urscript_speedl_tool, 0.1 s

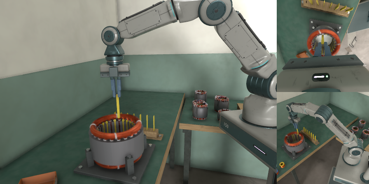R -95 202 717, -1 100 0, 100 1 -5, 9. Base. Camera 459, -1 27 96, 100 4 0

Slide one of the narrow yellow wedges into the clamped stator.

speedl(in_tool([0.000, -0.003, 0.029, 0.00, 0.00, 0.00]), a=5)
rq_move(255)
set_base([0.000, 0.000, 0.00])
